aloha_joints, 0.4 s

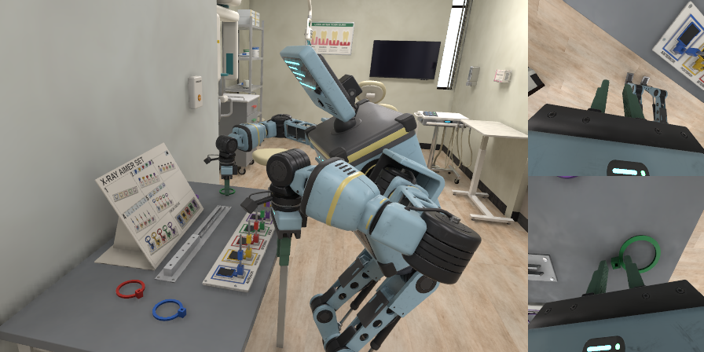R joints 122 68 -102 106 89 -82 40, 479 -388 23, 0 0 -100, -4 -100 0, 30. L joints 141 80 -94 126 -76 103 -134, 373 378 171, 1 0 -100, -1 -100 0, 26. Torso joints 390. Base. Camera 512 1057 605, -13 -93 -33, -99 12 3
[2.467, 1.403, -1.634, 2.196, -1.330, 1.793, -2.334, 0.23, 2.133, 1.187, -1.777, 1.845, 1.555, -1.428, 0.693, 0.27, 0.390, 0.000, 0.000, 0.000]

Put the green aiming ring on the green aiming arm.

[2.467, 1.403, -1.635, 2.196, -1.330, 1.793, -2.333, 0.23, 2.126, 1.186, -1.778, 1.844, 1.550, -1.421, 0.693, 0.27, 0.390, 0.000, 0.000, 0.000]
